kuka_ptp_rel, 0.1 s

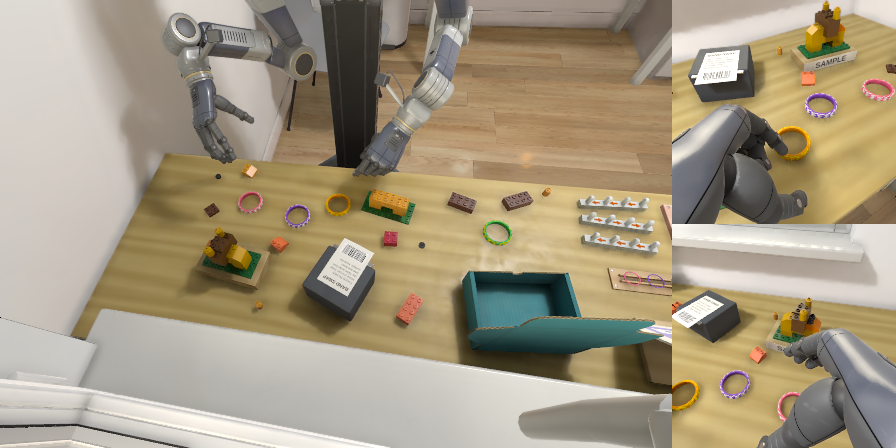R joints 80 -12 -38 129 40 -101 -10, 352 -201 951, 6 57 -82, 99 -10 0, 96, tips 15 -12 123, 21 106 124, 4 106 125, -13 107 122, -28 104 102. L joints -27 -27 20 119 42 -57 -1, 320 74 850, -12 -53 -84, -98 22 0, 26, tips 15 -18 124, 15 -75 125, 7 -44 74, -10 -40 66, -22 -39 60. Torso joints 617. Base. Camera 869 148 1521, -48 -14 -87, -16 98 -7

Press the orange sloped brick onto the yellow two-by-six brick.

R: PTP_REL {A1 -0.01, A2 -0.05, A3 0.01, A4 0.05, A5 -0.03, A6 -0.01, A7 -0.02}
L: PTP_REL {A1 1.09, A2 0.81, A3 -3.97, A4 -0.31, A5 -6.19, A6 2.72, A7 6.76}
L: GRIP(28.5)
